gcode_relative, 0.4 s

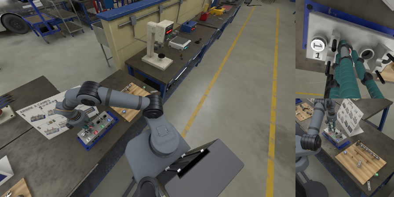R 459 374 97, 0 1 -100, 99 -17 0, 29. Base. Camera 2 131 853, 49 -30 -81, -52 -85 0

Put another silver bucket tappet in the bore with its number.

G91 G1 X0.0 Y0.1 Z-0.4 A0.0 B0.0 C0.8 S39.4
